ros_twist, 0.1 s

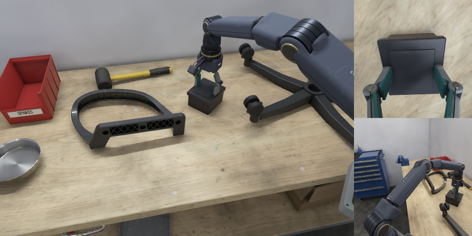R 660 -157 78, 0 0 -100, 100 -6 0, 67. Camera 347 498 646, 39 -58 -71, -83 -56 0

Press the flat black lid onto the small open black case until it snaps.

twist: {linear: {x: 0.000, y: 0.000, z: -0.040}, angular: {x: 0.00, y: 0.00, z: 0.00}}
gripper: {position: 0.054}
